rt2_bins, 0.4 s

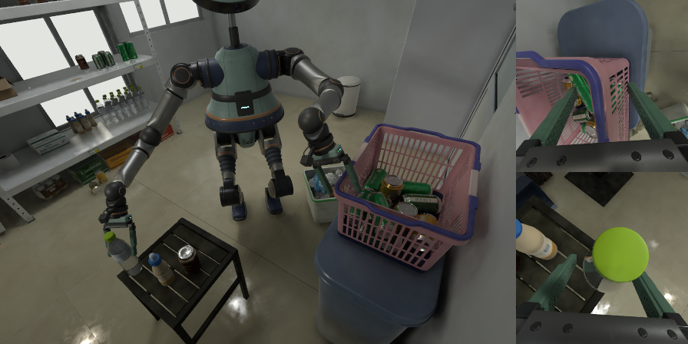R 550 -540 555, 55 -10 -83, -18 -98 0, 80. L 652 224 789, 34 35 -87, -62 -61 -49, 80. Camera 1131 -57 1297, -77 6 -63, 15 98 -9

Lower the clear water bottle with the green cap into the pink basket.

0 128 128 128 128 128 128 83 128 128 128 128 128 128 156
